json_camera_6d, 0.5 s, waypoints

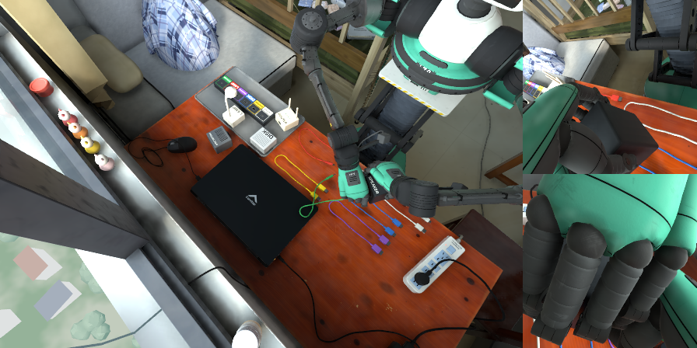R 306 66 818, 34 38 86, 10 89 -44, 0, tips 13 39 105, 19 56 109, 6 45 63, -10 44 56, -22 42 50. L 354 32 772, 5 40 92, 10 91 -40, 58, tips 24 -11 124, 22 -86 125, 5 -83 125, -13 -81 122, -27 -79 109. Base. Camera 878, -3 -41 -91
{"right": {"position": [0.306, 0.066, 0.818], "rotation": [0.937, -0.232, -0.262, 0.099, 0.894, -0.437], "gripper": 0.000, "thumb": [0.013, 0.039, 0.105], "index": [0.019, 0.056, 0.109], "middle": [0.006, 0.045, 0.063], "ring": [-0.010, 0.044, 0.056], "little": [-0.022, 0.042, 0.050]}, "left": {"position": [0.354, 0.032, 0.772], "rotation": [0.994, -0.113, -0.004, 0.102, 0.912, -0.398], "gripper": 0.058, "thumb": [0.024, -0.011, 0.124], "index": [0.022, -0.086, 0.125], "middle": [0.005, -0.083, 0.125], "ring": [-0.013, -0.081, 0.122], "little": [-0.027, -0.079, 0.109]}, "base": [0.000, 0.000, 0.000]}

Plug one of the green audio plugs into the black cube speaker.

{"right": {"position": [0.321, 0.063, 0.816], "rotation": [0.933, -0.263, -0.246, 0.138, 0.893, -0.429], "gripper": 0.001, "thumb": [0.022, 0.066, 0.083], "index": [0.027, 0.025, 0.081], "middle": [0.006, 0.045, 0.062], "ring": [-0.010, 0.044, 0.056], "little": [-0.022, 0.042, 0.050]}, "left": {"position": [0.350, 0.034, 0.772], "rotation": [0.993, -0.115, 0.016, 0.111, 0.907, -0.406], "gripper": 0.043, "thumb": [0.022, -0.068, 0.100], "index": [0.021, -0.049, 0.116], "middle": [0.005, -0.066, 0.121], "ring": [-0.012, -0.072, 0.120], "little": [-0.027, -0.077, 0.109]}, "base": [0.000, 0.000, 0.000]}
